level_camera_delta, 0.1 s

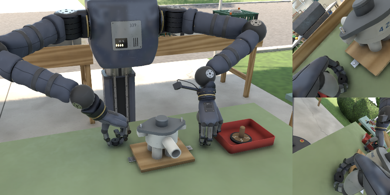R -105 539 811, 0 100 0, 88 0 47, 25, tips 15 24 125, 24 64 125, 6 64 126, -10 40 66, -21 39 59. L 199 539 818, 0 100 0, -5 0 100, 21, tips 15 -28 124, 24 -63 125, 6 -65 125, -10 -40 64, -21 -39 58. Base. Camera 558, 0 42 91, 100 0 0

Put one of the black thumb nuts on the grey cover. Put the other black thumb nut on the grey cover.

R500485499500500500483t502518496i500494498m500492497r500500498l500500499 L500500500500500500484t503472490i498514495m500512495r500500497l501500498 B500500500
